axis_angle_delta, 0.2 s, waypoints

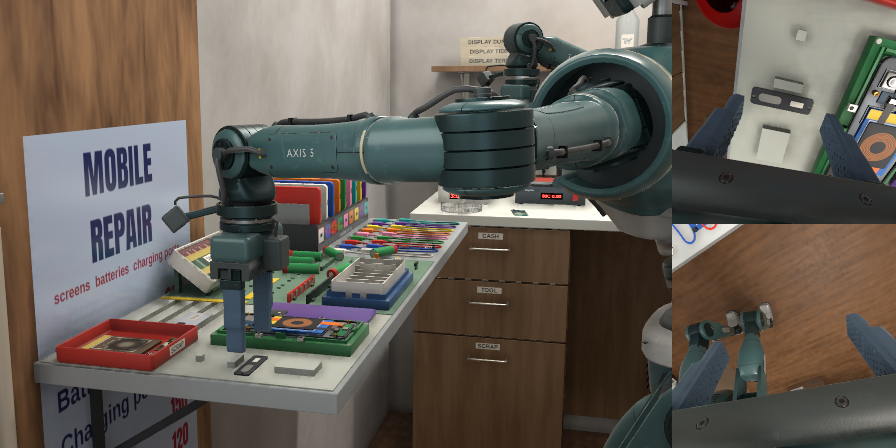R 346 -348 1101, 1 0 -100, 0 -100 0, 110. L 377 499 944, 0 0 -100, 26 -97 0, 72. Base. Camera -188 1239 1230, 51 -84 -17, -86 -52 -1

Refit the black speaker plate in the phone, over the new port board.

right position: 0.0 0.0 0.0; rotation: -0.20 0.98 -0.08 0.7
left position: -0.1 0.1 -2.7; rotation: -0.08 -0.22 0.97 0.8
base: 0.0 0.0 0.0
